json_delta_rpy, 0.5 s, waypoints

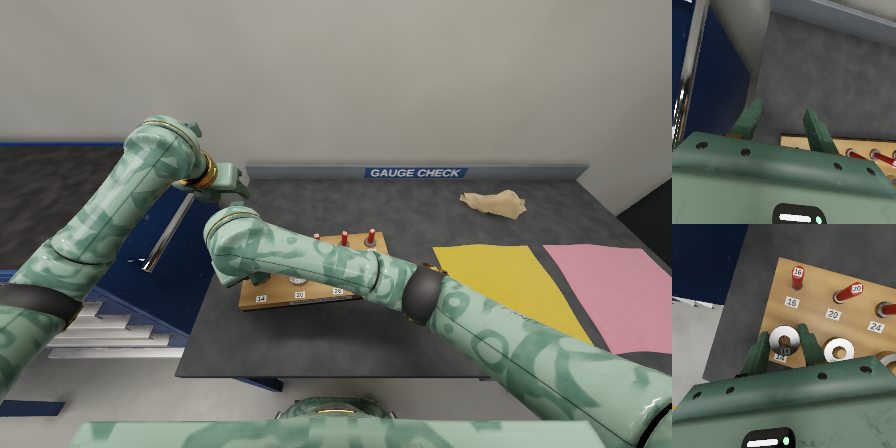R 391 173 910, 31 22 -93, 57 -82 -1, 39. L 553 250 981, 49 -1 -87, -1 -100 0, 58. Base. Head 0 50. Camera 153 0 1346, 64 0 -77, 0 -100 0

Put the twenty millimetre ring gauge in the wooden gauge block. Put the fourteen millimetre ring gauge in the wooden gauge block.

{"right": {"position": {"x": -1.2, "y": -0.6, "z": -4.4}, "rotation": {"roll": 0.0, "pitch": 0.1, "yaw": 0.0}, "grip": 0.26}, "left": {"position": {"x": 0.0, "y": 0.0, "z": 0.1}}, "base": {"forward": 0.0, "left": 0.2, "turn_left": 0.0}, "head": {"pan": -0.1, "tilt": 0.0}}
